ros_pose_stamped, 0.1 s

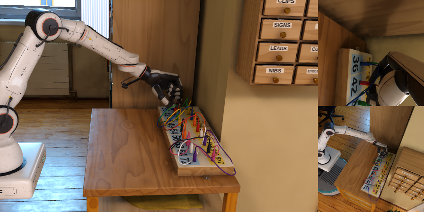R 730 291 848, 48 -53 -70, 76 65 2, 0, tips 20 57 153, 26 78 158, 9 62 92, -14 58 82, -31 58 74. Base. Camera 454 -1250 1438, 12 93 -35, 99 -11 5
pose: {position: {x: 0.7304, y: 0.2905, z: 0.8479}, orientation: {x: 0.388, y: 0.835, z: -0.154, w: 0.359}}
gripper: {position: 0.0000}
thumb: {thumb_x: 0.0198, thumb_y: 0.0567, thumb_z: 0.1525}
index: {index_x: 0.0258, index_y: 0.0781, index_z: 0.1575}
middle: {middle_x: 0.0093, middle_y: 0.0622, middle_z: 0.0921}
ring: {ring_x: -0.0141, ring_y: 0.0580, ring_z: 0.0819}
little: {little_x: -0.0305, little_y: 0.0580, little_z: 0.0744}
base: {forward: 0.0000, left: 0.0000, turn_left: 0.000}

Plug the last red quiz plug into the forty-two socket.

pose: {position: {x: 0.7307, y: 0.2912, z: 0.8430}, orientation: {x: 0.387, y: 0.835, z: -0.161, w: 0.356}}
thumb: {thumb_x: 0.0259, thumb_y: 0.0682, thumb_z: 0.1482}
index: {index_x: 0.0283, index_y: 0.0637, index_z: 0.1497}
middle: {middle_x: 0.0093, middle_y: 0.0632, middle_z: 0.0891}
ring: {ring_x: -0.0141, ring_y: 0.0600, ring_z: 0.0799}
little: {little_x: -0.0305, little_y: 0.0590, little_z: 0.0724}
base: {forward: -0.0002, left: 0.0001, turn_left: 0.000}
